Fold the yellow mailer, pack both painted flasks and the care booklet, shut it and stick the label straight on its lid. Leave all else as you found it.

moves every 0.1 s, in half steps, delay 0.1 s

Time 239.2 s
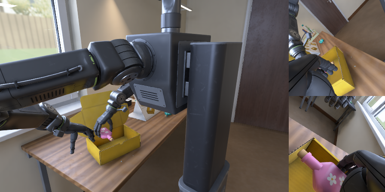C517 R451615449500600500423500436054t512508604i517574605m503574605r489574602l477569592e522539505 L442599397507599508436511424080t512507604i518415605m503414605r489414602l477418589e431524312

hold
hold
hold
R502506500
R498536496500494500500
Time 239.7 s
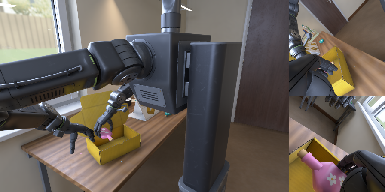C517 R451615449500600500423500436054t512508604i517574605m503574605r489574602l477569592e523539505 L442599397507599508436511424080t512507604i518415605m503414605r489414602l477418589e431524312

R495572489500490500500
R497596490500490500500
R499600494
R502582498
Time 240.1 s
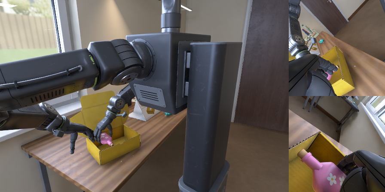C517 R450627447501600500426500433054t512508604i517574605m503574605r489574602l477569592e519546499 L442599397507599508436511424080t512507604i518415605m503414605r489414602l477418589e431524312

R504558500
R504530500
hold
hold
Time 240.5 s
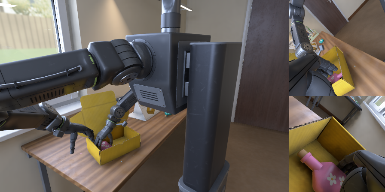C517 R450636447500600500427500432054t512508604i517574605m503574605r489574602l477569592e519551496 L442599397507599508436511424080t512507604i518415605m503414605r489414602l477418589e431524312

R502500500
hold
hold
hold
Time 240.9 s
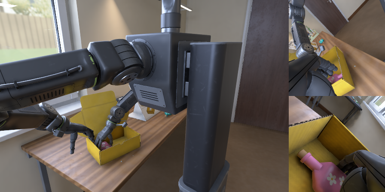C517 R450636447500600500426500432054t512508604i517574605m503574605r489574602l477569592e519551496 L442599397507599508436511424080t512507604i518415605m503414605r489414602l477418589e431524312

Rt500516499i500491500m500495500r501498500
Rt500499500i500499500m500499500r500500501
Ri500501500m500501500r500501500l500501500
Rt500499500i500502500m500502500r500502500
Rt500499500i500503500m500503500r500503500l500503500
Rt500498500i500503500m500503500r500503500
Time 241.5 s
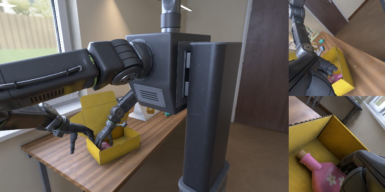C517 R450636447500600500426500432060t512504605i517577605m503577605r489577603l477571592e519551496 L442599397507599508436511424080t512507604i518415605m503414605r489414602l477418589e431524312

Rt500491499i500508500m500508500r500508500l500510498
Rt500491500l500510497
Rt500494500i500503500m500503500r500504499
Ri500498500m500499500r500499499
Rt500501500i500498500l500502499
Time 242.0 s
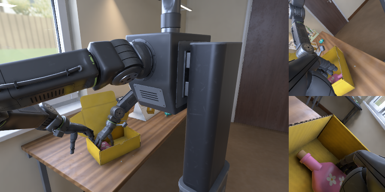C517 R450636447500600500426500432073t512496604i517581606m503582606r489582602l477580590e519551496 L442599397507599508436511424080t512507604i518415605m503414605r489414602l477418589e431524312

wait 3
R504488498
R504466498e497478512
R502438500
R502410500
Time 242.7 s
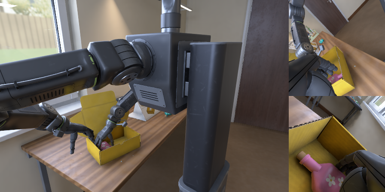C517 R450634447500600500426500432072t512497604i517582605m503582606r489582602l477580590e519548498 L442599397507599508436511424080t512507604i518415605m503414605r489414602l477418589e431524313

R515402508500502500500
R538410523500506500500
R566430540500512500500
R590450557500518500500
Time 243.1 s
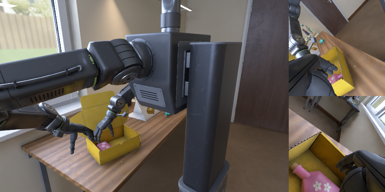C517 R453619449500600500425500434072t512497604i517582605m503582606r489582602l477580590e525540506 L442599397507599508436511424080t512507604i518415605m503414605r489414602l477418589e431524313

R605466567498522500500
R612476573498524500500
R612482579498526498500e633474536
R607488587500530498500e632474523
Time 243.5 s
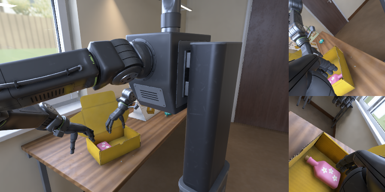C517 R468613459499600500418499442072t512497604i517582605m503582606r489582602l477580590e541538512 L442599397507599508436511424080t512507604i518415605m503414605r489414602l477418589e431524313

R602494592500534498500e633472514
R600498596500536498500e633472503
R600498596500536498500e627468495
R600498596500536500500e620466486
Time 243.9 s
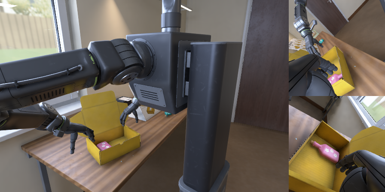C517 R487611476500600500408500461072t512497604i517582605m503582606r489582602l477580590e570532515 L442599397507599508436511424080t512507604i518415605m503414605r489414602l477418589e431524313

R598498596500536500500
R598498596500538500500
R595498598500536498500
R591500601500534498500
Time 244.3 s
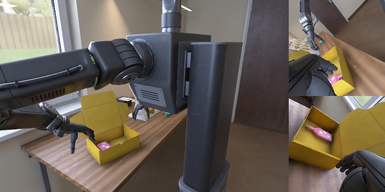C517 R501611490499600500402499478072t512497604i517582605m503582606r489582602l477580590e584528512 L442599397507599508436511424080t512507604i518415605m503414605r489414602l477418589e431524313

R584502606500532498500
R576504611500530500500
R571506617502528500500
R569508619502526500500
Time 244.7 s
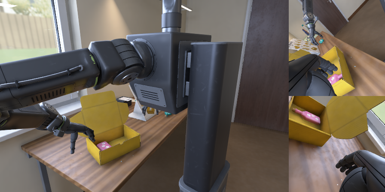C517 R516612510500600499400500499072t512497604i517582605m503582606r489582602l477580590e598521506 L442599397507599508436511424080t512507604i518415605m503414605r489414602l477418589e431524313

R569508619502526498500
R569506619502526500500
R569506619500526500500
R569506619500526500500
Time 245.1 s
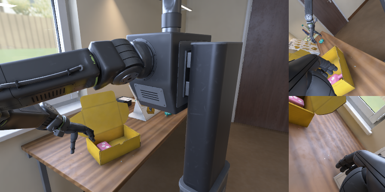C517 R528613530500600500401500514072t512497604i517582605m503582606r489582602l477580590e601520505 L442599397507599508436511424080t512507604i518415605m503414605r489414602l477418589e431524313

R569506619502526500500
R569508617502526500500
R567512615502526500500
R564522608502522500500
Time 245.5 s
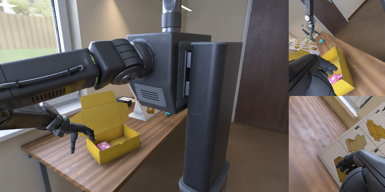C517 R539614550500600499404500529072t512497604i517582605m503582606r489582602l477580590e600522506 L442599397507599508436511424080t512507604i518415605m503414605r489414602l477418589e431524313

R562532604502520500500
R561540600502518500500
R551536578502514498500
R533524546
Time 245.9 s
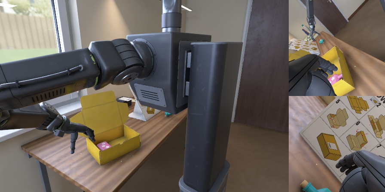C517 R549619566499600499408500539072t512497604i517582605m503582606r489582602l477580590e594527508 L442599397507599508436510424080t512507604i518415605m503414605r489414602l477418589e431524313

hold
R504502502500502500500
hold
hold
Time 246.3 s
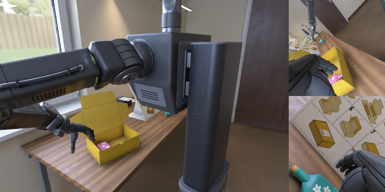C517 R553622572500600500409500542072t512497604i517582605m503582606r489582602l477580590e590532509 L442599397507599508436510424080t512507604i518415605m503414605r489414602l477418589e431524313

hold
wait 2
R500498496
R498498496
hold
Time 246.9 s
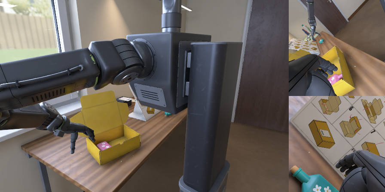C517 R553622572500600500409500542072t512497604i517582605m503582606r489582602l477580590e590532509 L442599397507599508436510424080t512507604i518415605m503414605r489414602l477418589e431524313

hold
R500498498
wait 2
R504516502500502500500t501495500i500505500m500506500r500506500l499506497e492526497
R505536505e480546496
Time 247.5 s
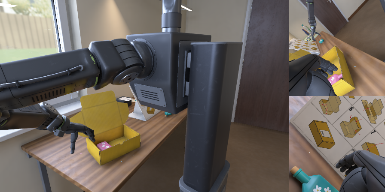C517 R552622572500600500409500542075t512496604i517583605m503583606r489583602l477581589e590532509 L442599397507599508436510424080t512507604i518415605m503414605r489414602l477418589e431524313

R507552509500504500500t500496499i500504499r500505500e466562494
R507556509502504500500l500503498e460564493
R505550505t500499500i500501500e463558492
R504542500e467550490
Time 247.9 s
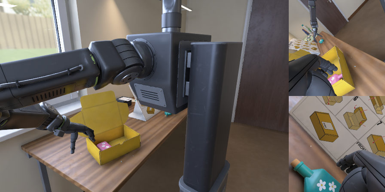C517 R553630574500600500410500544081t512492604i517587605m503587606r489588602l477584588e586540508 L442599397507599508436510424080t512507604i518415605m503414605r489414602l477418589e431524313

R502534498
R500530498
R500522498500502498500
hold
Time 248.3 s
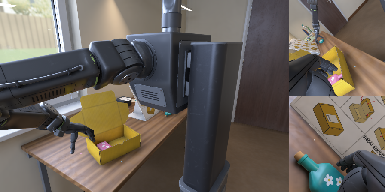C517 R554636574499600500410500544081t513491604i517587605m503587606r489588602l477584588e580548507 L442599397507599508436510424080t512507604i518415605m503414605r489414602l477418589e431524313

hold
hold
hold
Rt500505501i500495501m500495500r500494500l499494503
Rt500511501i500489501m500490500r500488500l500489504
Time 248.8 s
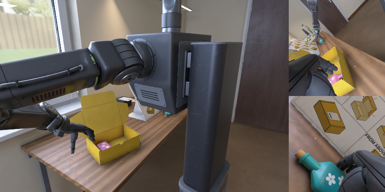C517 R553637574500600500411500545081t513492604i517586605m503586606r489587602l477582589e578549507 L442599397507599508436510424080t512507604i518415605m503414605r489414602l477418589e431524313

Rt500513500i500489500m500489499r500488500l500488503
Rt500510500i500491500m500489500r500488500l500495501
Rt500509500i500491500m500490500r500495500l500497500
Rt500508500i500496500m500497500r500496500l499500500
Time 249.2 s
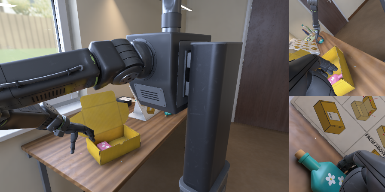C517 R553637574500600500411500545057t513504605i517573606m503573605r489573602l477572592e578549507 L442599397507599508436510424080t512507604i518415605m503414605r489414602l477418589e431524313

Rt501524497i500491499m500496499
Rt502538492i500484498m500492498r500495500l500501500
Rt502539491i500481498m500490499
Rt502539489i500477497m501486498r501494500l500498500
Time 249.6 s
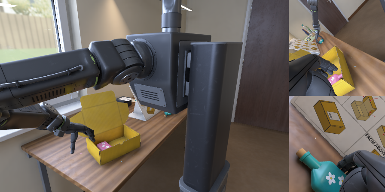C517 R553637574500600500411500545053t514508605i518573605m503573605r489573602l477570592e578549507 L442599397507599508436510424080t512507604i518415605m503414605r489414602l477418589e431524313

Rt501539489l500496500
hold
Rt500536490i499478497m500487498
Rt500533492i499481498m500488498l500498500
Rt499527495i500484499m500490499r500495500
Rt498524496i500486499m501491499r500496500
R502482498t498521497i500488499m501492499l501500500
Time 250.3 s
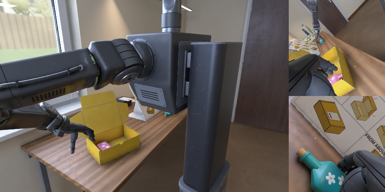C517 R553637574500600500411500545054t514507605i518573605m503573605r489573602l477568592e578549507 L442599397507599508436510424080t512507604i518415605m503414605r489414602l477418589e431524313

R502456498t498520497e546462503
R500430484500498500500t499522497m500492499e580432501
R491412457500492500500t500527496i500486499m500491499l500498500e599410495
R478410429500486502500t501532494i500484499m500490499e598400487
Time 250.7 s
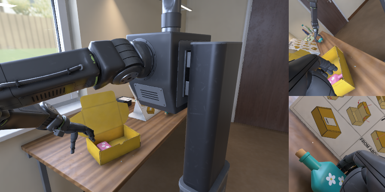C517 R553629572501600500410501544054t513506604i518572605m503573605r489573602l477568592e589540507 L442599397507599508436510424080t512507604i518415605m503414605r489414602l477418589e431524313

R466418409500480502500t501537491i500481498m500489498r501495500
R456436396500476502500t502539490i499480497m500488498l500500501
R445458387500474502500t501537491i499481498
R437474380498472502500t501535492m500489498l500498500
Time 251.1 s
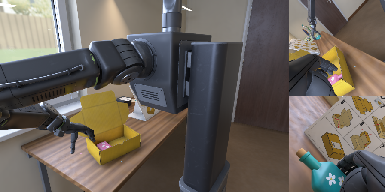C517 R548618558501600501406500534053t513507604i517572605m503573605r490573602l477568592e599528505 L442599397507599508436510424080t512507604i518415605m503414605r489414602l477418589e431524313

R434484378498470502500t501532493i500483498m501490498l500501500
R434486378498470500500t500529495i500484499r500496500
R434486378498470500500t500527496i500486499m501491499l501500500
R434486376498470500500t500525496i500487499m500492499l500501500
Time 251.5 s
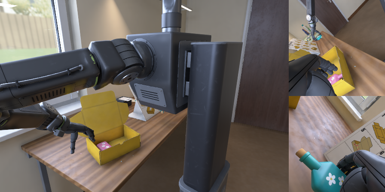C517 R536615536501600501401501516054t513506604i518572605m504573605r489573602l477569592e603521503 L442599397507599508436510424080t512507604i518415605m503414605r489414602l477418589e431524313

R432486377498470502500t500524496r500497500
R432486377498470502500
R432486377498470502500t500528496i500485499m500491499r500496499
R430488377498470500500t501530495
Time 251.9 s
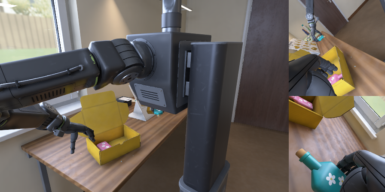C517 R524613516500600500400500499054t513506604i518572605m503573605r489573602l477570592e603522504 L442599397507599508436510424080t512507604i518415605m503414605r489414602l477418589e431524313

R430488379500470500500i499484499m500490499
R423492384500468502500t501531494r501495500
R416494392500466502500t501532493i499483498e454562515
R409498397500464502500t501533493i500482498e436572517
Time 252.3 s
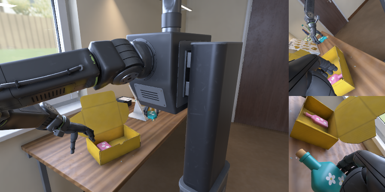C517 R513612499500600500401500483054t513507604i517573605m503573605r489573602l477570592e600527505 L442599397507599508436510424080t512507604i518415605m503414605r489414602l477418589e431524313

R407498399500462500500m501489498
R405500400500460500500r500495500
R405500402500460500500
R400502410500462502500t501531494i500484498m500490498
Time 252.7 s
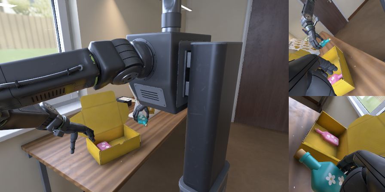C517 R495612481501600500409501460053t513506604i518572605m503573605r489573602l477570592e584544508 L442599397507599508436510424080t512507604i518415605m503414605r489414602l477418589e431524313

R393506419500464502500
R388508427500466502500t501530495m500491499
R383510430500466500500
R404508443500474500500t501528495i500485499
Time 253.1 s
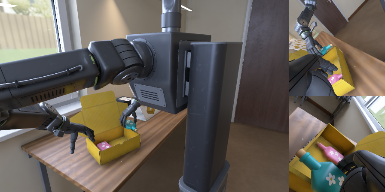C517 R477614468500600500419500442054t513506605i518572605m503573605r489573602l477570592e563555506 L442599397507599508436510424080t512507604i518415605m503414605r489414602l477418589e431524313

R440502463500484502500i499486499r500496500
hold
R498498496500498502500
Rt501529495i500485499
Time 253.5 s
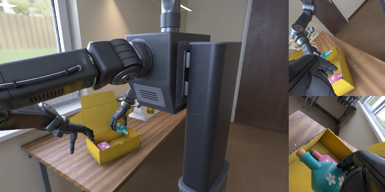C517 R469615463500600500423500436054t513506604i517572605m503573605r489573602l477570592e554558504 L442599397507599508436511424080t512507604i518415605m503414605r489414602l477418589e431524313

hold
R500506500
R496536496500494500500
R493572491500490500500t500530495i500484499
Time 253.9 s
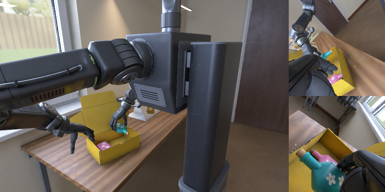C517 R469616463500600500424500435054t513506605i517572605m503573605r489573602l477570592e554558504 L442599397507599508436511424080t512507604i518415605m503414605r489414602l477418589e431524313

R495596491500490500500
R497600494
R500582498t501531494m501490498
R502558498t501532493i500483498r501495500
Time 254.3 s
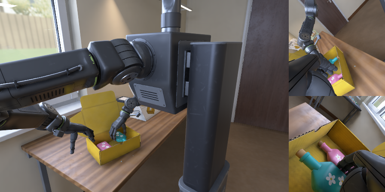C517 R467632462501600499427500432054t513506605i517572605m503573605r489573602l477570592e550564499 L442599397507599508436511424080t512507604i518415605m503414605r489414602l477418589e431524313

R504530500t501533493i500482498
hold
R502502500
hold
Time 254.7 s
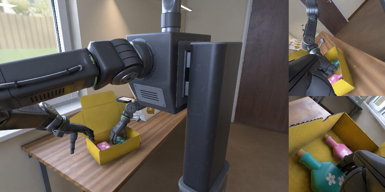C517 R468636462500600500427500432053t513506605i518572605m504573605r490573602l477570592e550565498 L442599397507599508436511424080t512507604i518415605m503414605r489414602l477418589e431524313

hold
Rt501532494i499483499
Rt500516499i500492500m500495500r500498500
Rt500501500i501500500m500499500r500500501
Rt500499500i500501500m500501500r500501500l500501500
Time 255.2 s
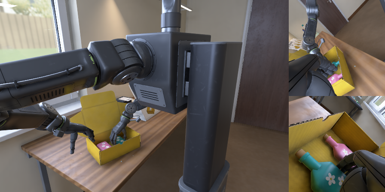C517 R468636462500600500426500432055t513505605i518573606m504573605r490573603l477570592e550566498 L442599397507599508436511424080t512507604i518415605m503414605r489414602l477418589e431524313

Rt500499500i500502500m500502500r500502500
Rt500499500i500502500m500502500r500503499l500502500
Rt500498500i500503500m500503500r500503500l500503500
R502500500t500492500i500508500m500508500r500508500l500508498
